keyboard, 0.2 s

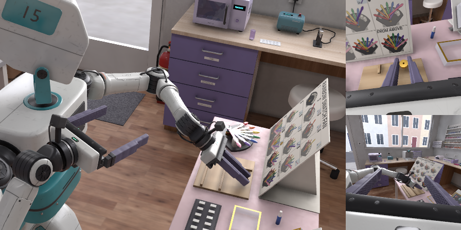R -66 612 906, 61 7 79, 78 12 -62, 128. L 320 925 1120, 78 59 -22, -27 0 -96, 25. Base. Camera 963, 5 53 84, 100 -9 0

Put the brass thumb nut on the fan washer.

L> a1 r30 w15 x25
